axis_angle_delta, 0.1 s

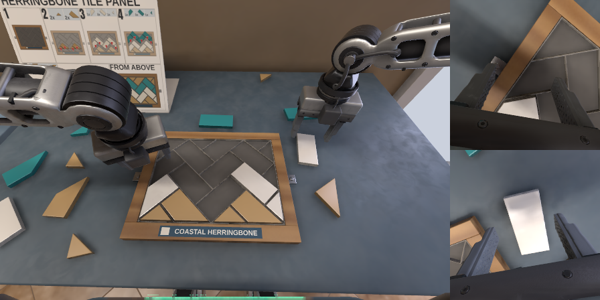R 437 -219 48, 0 0 -100, -19 -98 0, 72. L 354 170 60, 25 9 -96, 36 -93 0, 71. Base. Head 0 53. Camera 115 0 405, 61 0 -80, 0 -100 0

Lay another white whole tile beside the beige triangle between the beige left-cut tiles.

right position: 0.0 0.0 0.1; rotation: -0.46 -0.78 0.43 0.2
left position: -0.3 5.8 0.0; rotation: -0.17 0.40 0.90 6.2
base: 0.0 0.0 0.0
